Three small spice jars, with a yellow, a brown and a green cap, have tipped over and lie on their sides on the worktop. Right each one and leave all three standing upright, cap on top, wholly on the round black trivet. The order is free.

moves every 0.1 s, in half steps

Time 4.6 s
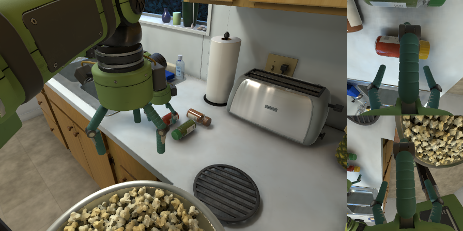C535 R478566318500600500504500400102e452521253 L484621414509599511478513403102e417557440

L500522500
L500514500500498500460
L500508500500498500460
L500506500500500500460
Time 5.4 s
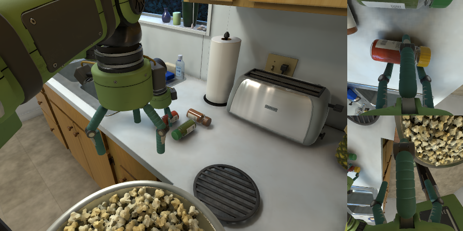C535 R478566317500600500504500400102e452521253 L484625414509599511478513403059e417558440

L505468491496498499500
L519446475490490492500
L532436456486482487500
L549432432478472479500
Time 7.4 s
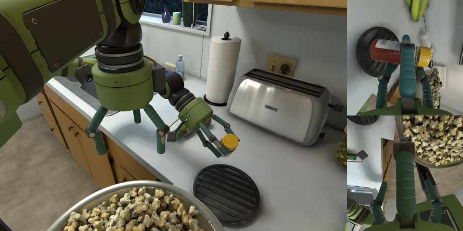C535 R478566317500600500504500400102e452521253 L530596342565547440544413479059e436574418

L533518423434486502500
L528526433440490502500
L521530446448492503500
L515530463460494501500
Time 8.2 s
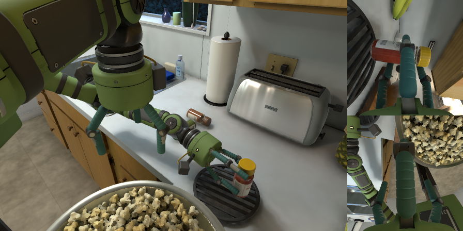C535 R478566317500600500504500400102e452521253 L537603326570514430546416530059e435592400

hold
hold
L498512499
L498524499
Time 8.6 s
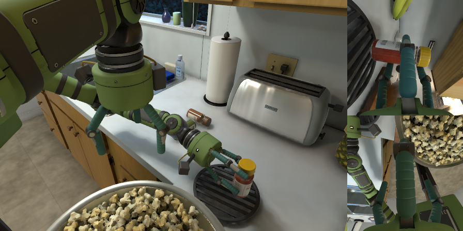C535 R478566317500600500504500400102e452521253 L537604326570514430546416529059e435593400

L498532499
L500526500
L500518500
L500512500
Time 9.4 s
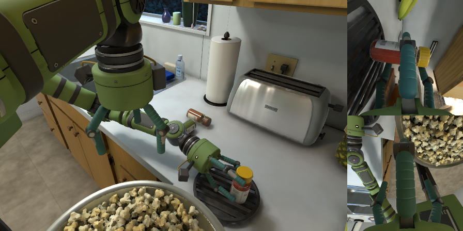C535 R478566317500600500504500400102e452521253 L536610326570514430546416529074e433597396

hold
hold
hold
L490498509
L480496521
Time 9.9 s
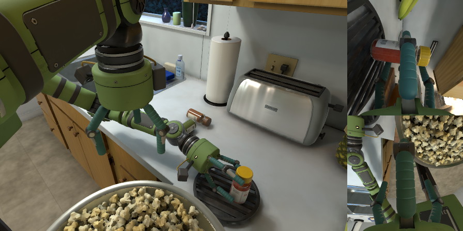C535 R478566317500600500504500400102e452521253 L535610327570514430546416529074e433597396

L467492535e479492560
L457486544504504501500
L450476552516510503500
L450470559529518508528
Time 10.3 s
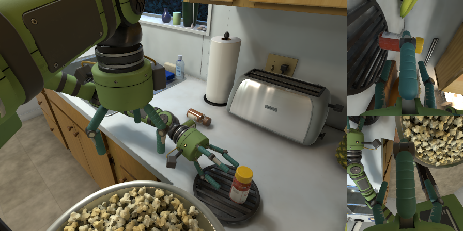C535 R478566317500600500504500400102e452521253 L528607335567519428548415523074e429594409

L466474562545524516500
L483486568555526524500
L498494580562522528500
L502502596563514531500
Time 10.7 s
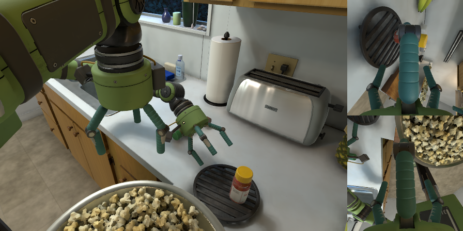C535 R478566317500600500504500400102e452521253 L524605348552552432561422487102e433577421

L503502611561506532500
L504502622558498533500
L502502628554492534500
L501504630552486533500
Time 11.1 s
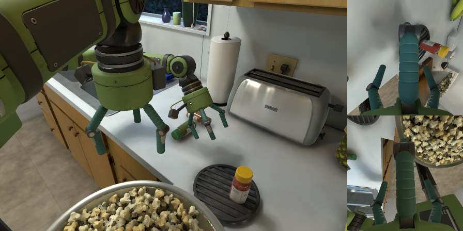C535 R478566318500600500504500400102e452521253 L525605371539581457575445464102e437564421

L498510633550482532500e524444485
L497512635548478532500
L494516633546474531500
L489518630545470528500
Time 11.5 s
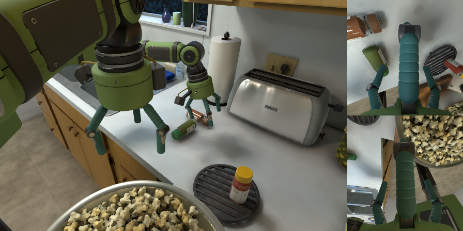C535 R478566317500600500504500400102e452521253 L524607396524596488589473463102e441555418

L485520616540470525500
L485518598534474523500
L487516574526478517500
L490514552519484513500
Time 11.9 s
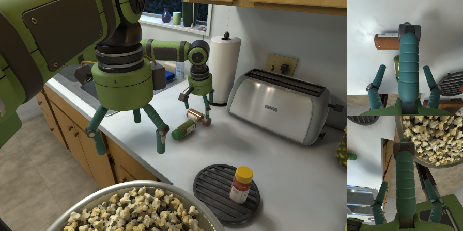C535 R478566317500600500504500400102e452521253 L521610413511599511596492475102e445553413

L495510528511490506500
L498504512506496502500
hold
hold
hold
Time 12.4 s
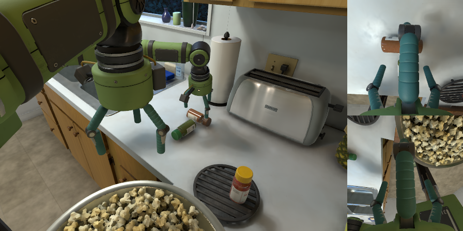C535 R478566317500600500504500400102e452521253 L521611416509598515597494477102e446553411

hold
hold
L503502499
hold
hold
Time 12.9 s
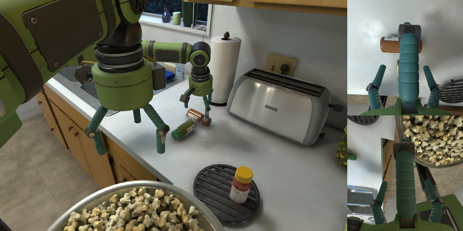C535 R478566317500600500504500400102e452521253 L521611415509598515597494477102e446553411

L500500500
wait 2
L496520499500498500500
L494540498
L494554498500498500500
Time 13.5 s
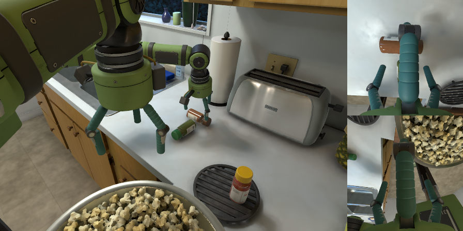C535 R478566317500600500504500400102e452521253 L520615415509598515597494478102e446555411

L498552499500498500500
L500544500
L501532498
L500520500
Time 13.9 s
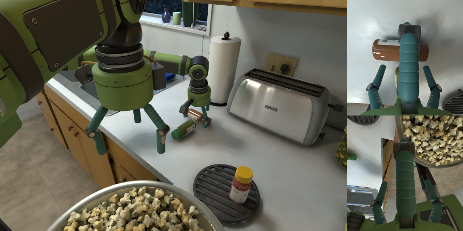C535 R478566317500600500504500400102e452521253 L520623415509599515598495479102e446559410

L501514498500500500460
L500510500500500500460
L500506500500500500460
L500502500500500500465
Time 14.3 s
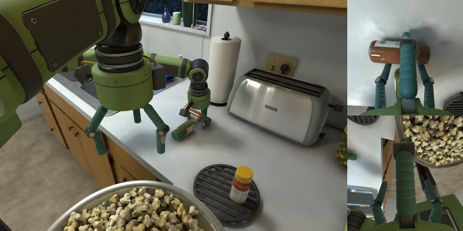C535 R478566317500600500504500400102e452521253 L520625415509598515598495479062e446560409

hold
hold
hold
hold
L500482500
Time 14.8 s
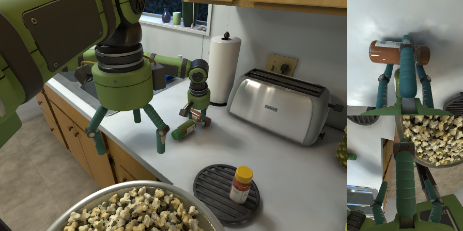C535 R478566317500600500504500400102e452521253 L520625415509599515598495479059e446560409

L501460498e496474511
L503430492497500497500
L503412480492500493500
L510402448481502483500
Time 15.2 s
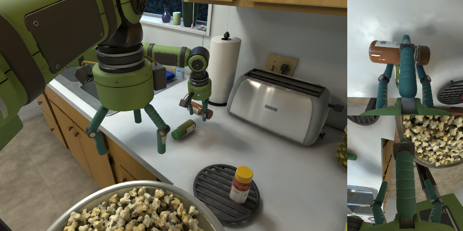C535 R478566318500600500504500400102e452522254 L521612412512599512597491479059e445555413

L517408415472504471500
L521426391464504464500
L523444379457504460500
L521462374453506458500e470522536
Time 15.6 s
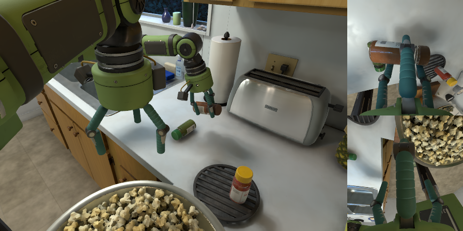C535 R478566317500600500504500400102e452522254 L525599393534593489592464482059e440553420

L518470371451506458500e470530532
L509476370451506458500e469536529
L504478372449506457500e471546524
L497476376448506454500e469552521
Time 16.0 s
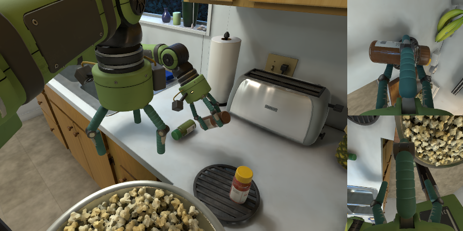C535 R478566317500600500504500400102e452521253 L526595369556573461578437494059e435559426

L489476380448508454500e472558514
L479478385446508454500e471562509
L474484387446510456500
L469500389446510456500
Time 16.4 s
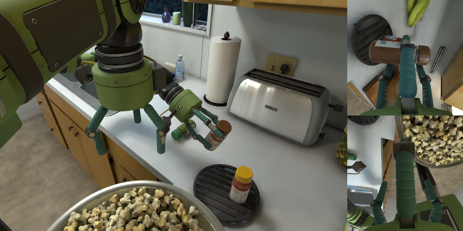C535 R478566317500600500504500400102e452521253 L523591348570538439557419515059e430570427

L467518393447510458500
L475540409455508465500
L487554428467506474500
L503556450483504483500
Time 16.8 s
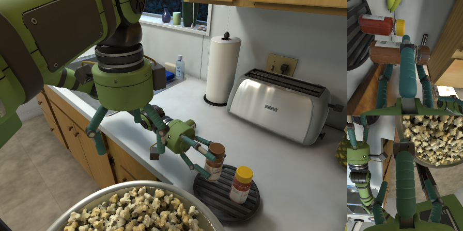C535 R478566317500600500504500400102e452521253 L519598332571506430541416535059e425589419

L511548468
L512528485
hold
L500502500
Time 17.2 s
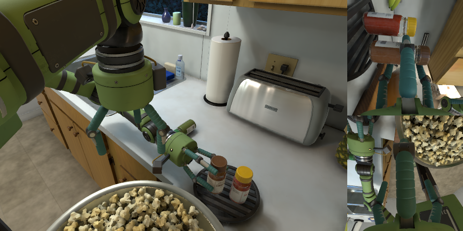C535 R478566317500600500504500400102e452521253 L521603329570503429540415535059e427592414

hold
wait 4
L499498502
hold
hold
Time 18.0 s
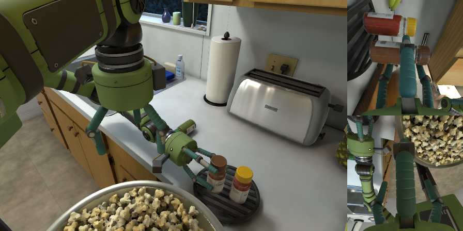C535 R478566317500600500504500400102e452521253 L521603329570503429540415535059e427592414

hold
L500512500
L500522500
L501522498
hold
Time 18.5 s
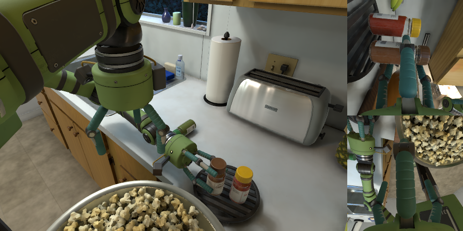C535 R478566317500600500504500400102e452521253 L521606329570503429540415535059e427592414

hold
hold
hold
L500502500
L500506500
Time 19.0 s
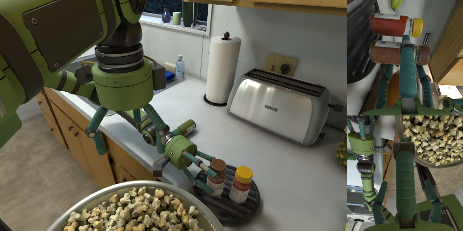C535 R478566317500600500504500400102e452521253 L521607329570504429540415535059e428592413

L500508500
L500508500
L500508500
L498506499
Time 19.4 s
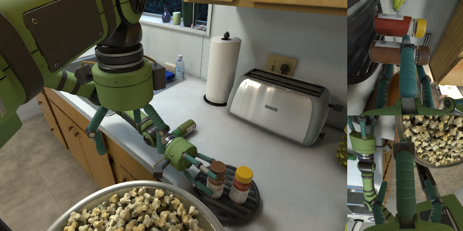C535 R478566317500600500504500400102e452521253 L521609329570503429540415535059e428592413

L498506499
L499508502
L499508502
L500508500
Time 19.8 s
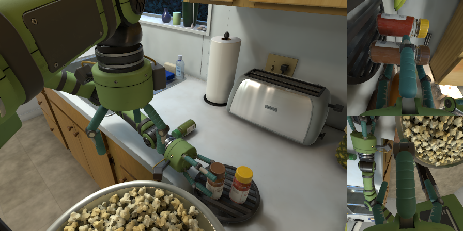C535 R478566317500600500504500400102e452521253 L521610329570503429540415535059e428593413

L500508500
L500510500
L500500500
hold
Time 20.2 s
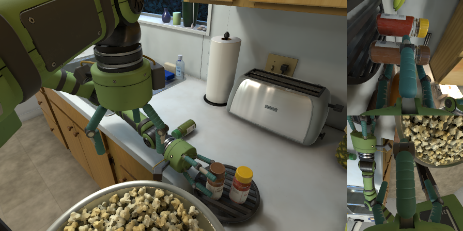C535 R477566317500600500504500400102e452521253 L521610329570503429539415535059e428593413

hold
hold
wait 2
L500500500500500500516
hold
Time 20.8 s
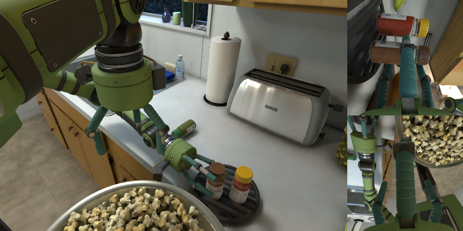C535 R478566317500600500504500400102e452521253 L521610329570503429540415535059e428593413

hold
hold
hold
hold
L490498509
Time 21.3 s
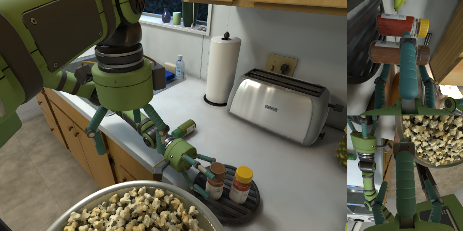C535 R478566317500600500504500400102e452521253 L521610329570503429540415535075e428593413

L483496519
L469492534
L462486542504500501500
L463480557517498506500
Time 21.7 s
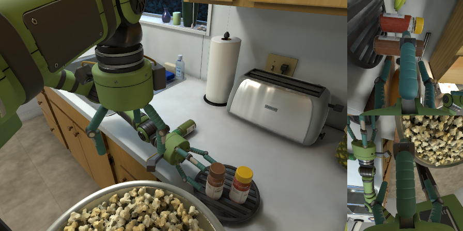C535 R478566317500600500504500400102e452521253 L515608335571505429540415534075e423592418

L474474563530498512527
L497476563547498518500
L517482555555498524500
L523494555563500526500
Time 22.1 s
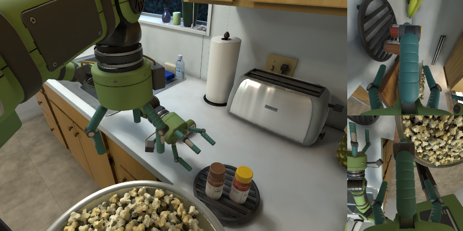C535 R477566318500600500504500400102e452521253 L515604347569533436550414510102e422582428

L519500562564502529500
L510504569563506531500
L501502577562508530500
L491504581561510532500
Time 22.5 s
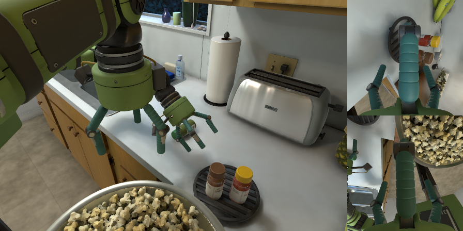C535 R478566317500600500504500400102e452521253 L516605359558567454564428475102e428566430

L486504584560510534500
L480508588558512535500
L477512591555514536500
L471518594554514538500
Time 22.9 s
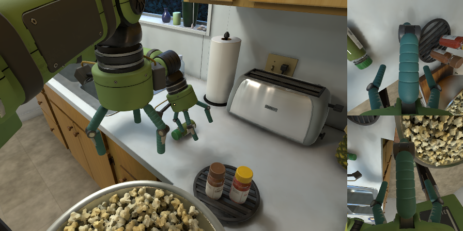C535 R478566317500600500504500400102e452521253 L513606376538590479574457448102e433557428

L468520593552514539500
L468522584544514537500e522476478
L472520575537512532500e517480483
L476518557529510525500
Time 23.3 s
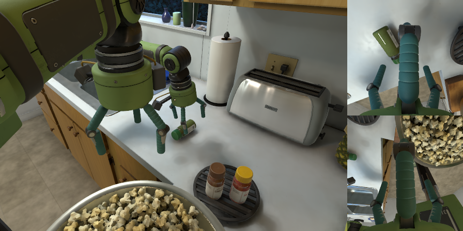C535 R478566317500600500504500400102e452521253 L507610391516599503575490434102e437553424

L484514541521506518500
L490508522513504511500
hold
L499502502502500501500
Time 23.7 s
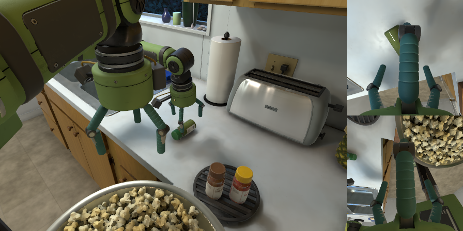C535 R478566317500600500504500400102e452521253 L505611395510599510573500432102e438552423

hold
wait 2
L496522499
L494542500
L494556500
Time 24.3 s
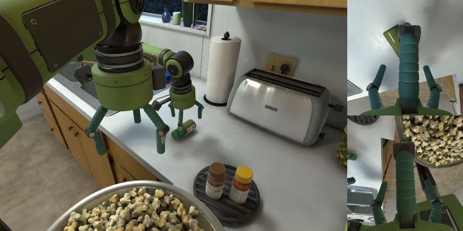C535 R478566317500600500504500400102e452521254 L505614395510599510573500432102e438554423

L497552501
L500542500
L500532500
L501520498
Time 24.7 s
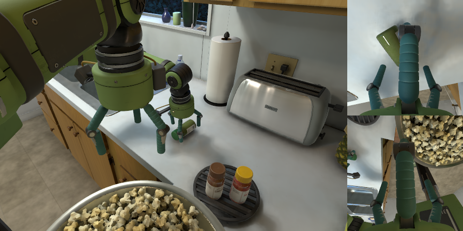C535 R478566318500600500504500400102e452521253 L504623395510599510574500432102e438557422

L500514500500500500460
L500510500500500500460
L500506500500500500460
L500504500500500500468
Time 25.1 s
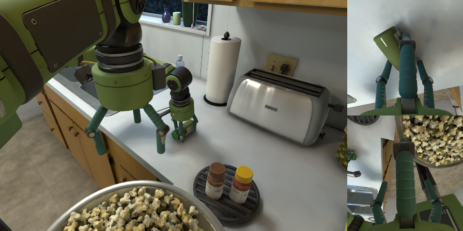C535 R478566317500600500504500400102e452521253 L504625395510599510574500432061e438559422

hold
hold
hold
hold
L505486493497496497500
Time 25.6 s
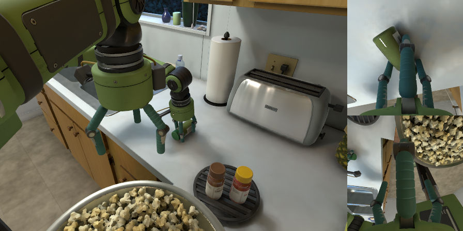C535 R478566317500600500504500400102e452521253 L504625395510599510574500432059e438559422

L511470487492492493500
L524452473484482486500
L535444459477474481500e496482505
L548444442466464475500e499486502
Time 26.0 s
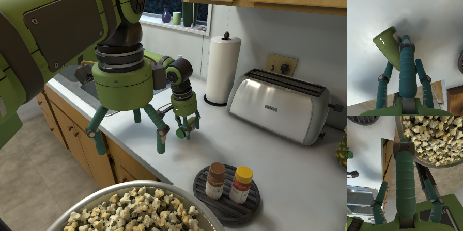C535 R478566318500600500504500400102e452521253 L509617390518598501581486443059e438557423

L555446432459458473500
L559454427452456473500
L560460426448456473500
L555468426443456476500
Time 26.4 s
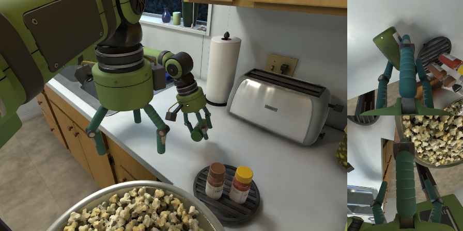C535 R478566317500600500504500400102e452521253 L520609376537591480588459476059e438557422

L552472429440458477500
L550474430438460483500
L546474434436462484500
L544474435434464488500
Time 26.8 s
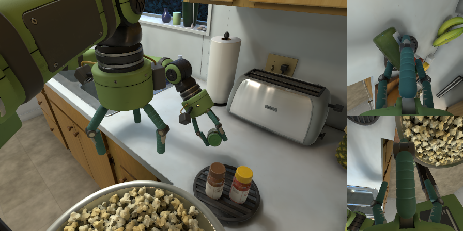C535 R478566317500600500504500400102e452521253 L529604363554573458584448517059e437563421

L538476439431468491500e492542493
L532480444428472494500e493542491
L527486448427474496500
L522494450427478498500
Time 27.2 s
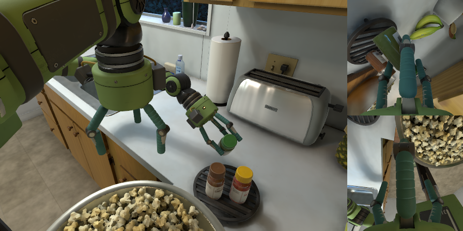C535 R478566317500600500504500400102e452521253 L535600353565548441576462553059e436571420

L516500455426482500500
L512508466432488502500
L507512473442492501500
L504514482455496501500
